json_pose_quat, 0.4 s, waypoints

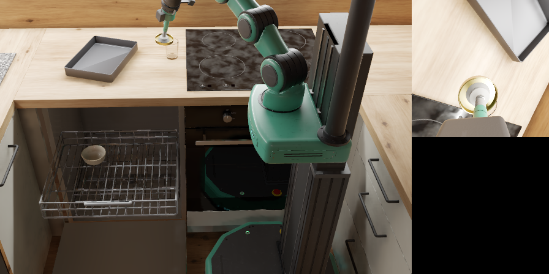R 429 -554 439, 20 -28 -94, 52 -78 34, 0. Camera 341 1232 1373, -4 -78 -62, -100 4 1
{"arm": {"position": [0.429, -0.554, 0.439], "rotation": [0.165, 0.943, 0.285, 0.054], "gripper": 0.000}}

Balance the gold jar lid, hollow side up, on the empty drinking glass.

{"arm": {"position": [0.405, -0.592, 0.434], "rotation": [0.168, 0.951, 0.254, 0.048]}}
